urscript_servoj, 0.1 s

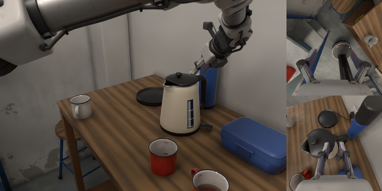R joints 142 68 77 -5 -37 -84, 572 -608 241, 59 37 -72, 52 -86 -1, 29. L joints 131 0 62 0 -69 0, 678 248 378, 0 0 -100, 0 -100 0, 96. Torso joints 744. Camera -247 -580 528, 88 19 -43, 20 -98 -4
servoj([2.4871, 1.1790, 1.3505, -0.0841, -0.6528, -1.4630]) # right
rq_move(177) # right
servoj([2.2912, 0.0031, 1.0866, 0.0007, -1.2008, -0.0032]) # left
rq_move(0) # left
set_torso([0.744])

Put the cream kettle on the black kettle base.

servoj([2.1727, 1.0529, 1.1043, 0.3692, -0.7788, -1.7778]) # right
rq_move(122) # right
servoj([2.2891, 0.0019, 1.0833, 0.0013, -1.2028, -0.0027]) # left
